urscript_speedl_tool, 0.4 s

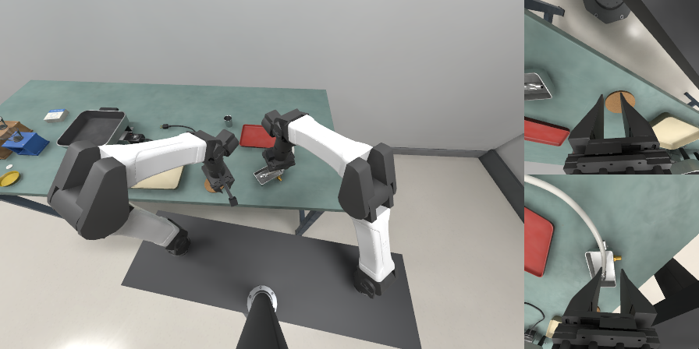R 93 583 388, -11 99 6, 35 9 -93, 32. L -140 603 286, -11 99 13, -83 -2 -55, 29. Camera 690, 0 86 50, 100 0 0

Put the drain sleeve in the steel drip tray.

halt
